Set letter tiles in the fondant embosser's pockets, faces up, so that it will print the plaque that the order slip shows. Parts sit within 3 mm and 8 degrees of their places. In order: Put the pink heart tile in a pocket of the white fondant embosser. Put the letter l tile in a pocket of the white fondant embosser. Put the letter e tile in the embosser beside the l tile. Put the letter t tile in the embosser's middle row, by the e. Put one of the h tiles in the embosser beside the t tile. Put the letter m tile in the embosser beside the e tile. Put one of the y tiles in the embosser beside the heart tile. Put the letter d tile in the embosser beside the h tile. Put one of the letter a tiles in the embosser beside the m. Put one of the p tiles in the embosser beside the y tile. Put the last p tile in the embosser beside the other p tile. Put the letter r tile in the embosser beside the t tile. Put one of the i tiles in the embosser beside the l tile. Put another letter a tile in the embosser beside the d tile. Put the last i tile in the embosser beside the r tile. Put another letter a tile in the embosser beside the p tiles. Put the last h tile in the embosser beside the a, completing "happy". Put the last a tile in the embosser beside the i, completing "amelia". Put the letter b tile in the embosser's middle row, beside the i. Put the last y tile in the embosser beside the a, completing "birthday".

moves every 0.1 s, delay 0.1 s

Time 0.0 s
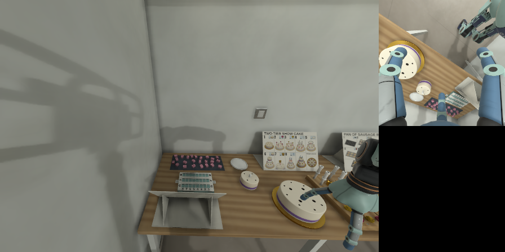C526 R621612309500600500400500493142t500418647i571541647m429541647e562518254

hold
B503500503
B513500511
B525499523
B538499534
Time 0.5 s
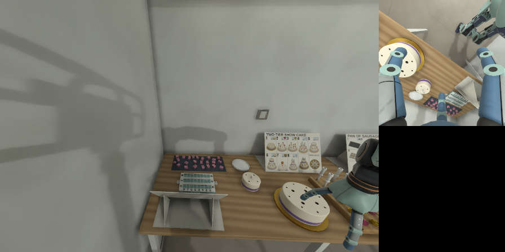C526 R621612310500600501400500493142t500418647i571541647m429541647e562518254

B548499542
B556500549
B560500554
B564500558
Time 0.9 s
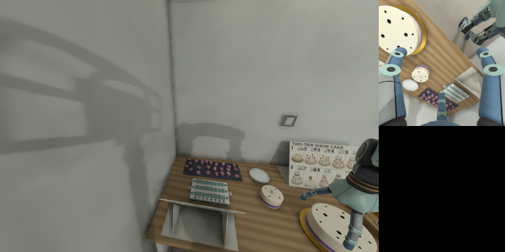C526 R621612310500600500400500493142t500418647i571541647m429541647e562518251

B563500557
B562501556
B556501551
B549500544
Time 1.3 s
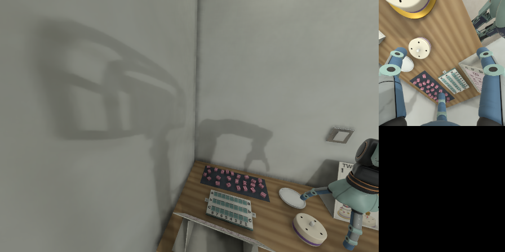C526 R621612309500600500400500493142t500418647i571541647m429541647e562518250

B539499535
B527499525
B515500514
hold
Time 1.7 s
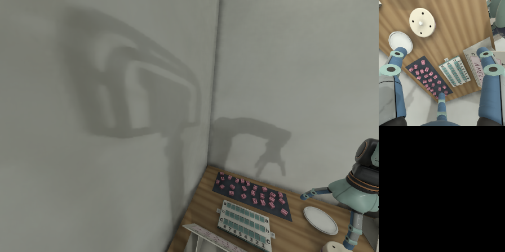C526 R621612309500600500400500493142t500418647i571541647m429541647e562518253

hold
hold
hold
hold
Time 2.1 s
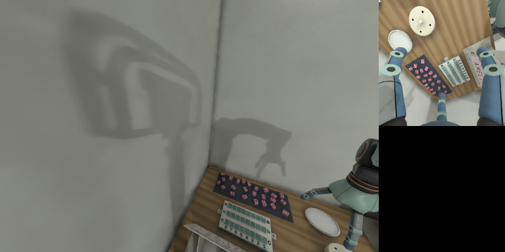C526 R621612309500600500400500493142t500418647i571541647m429541647e562518255

hold
hold
R501505508500502500500t500504500i496498500m504498500
R503513519500505500500t500512500i490494500m510494500
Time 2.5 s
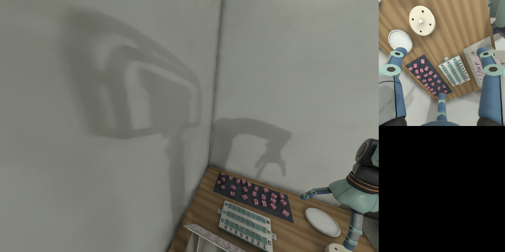C526 R621612310500600500400500494142t500418647i571541647m429541647e562518255

R505525537500508500500i490494500m510494500
R507536551500512500500t500510499i491495499m509495499
R508549561500514500500t500506500i491495500m509495500
R509557566501516500500t500505500i490495500m510495500
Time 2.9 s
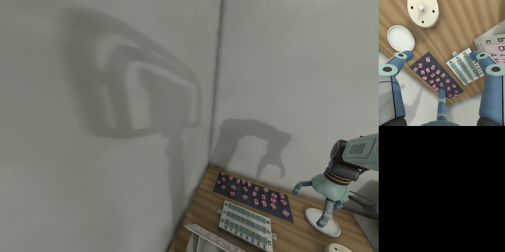C526 R623624327500600499400500508119t500432647i558534647m442534647e570523266

R509561566501516499500t500505500i490494500m510494500
R509561566501516499500t500507500i490494500m510494500
R508554563502515499500t500508500i490494500m510494500
R507542556502514499500t500508500i490494500m510494500
